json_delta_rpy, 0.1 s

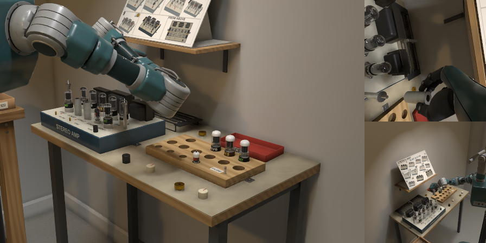R 500 -163 1005, 5 -49 -87, 99 11 0, 19, tips 15 28 124, 24 62 125, 6 61 125, -10 40 59, -20 37 56. Base. Camera -825 -877 1361, 87 38 -31, 40 -92 1

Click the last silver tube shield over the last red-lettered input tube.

{"arm": {"position": {"x": -1.9, "y": 18.6, "z": 1.3}, "rotation": {"roll": 0.5, "pitch": 0.1, "yaw": -1.1}, "grip": 0.04}}
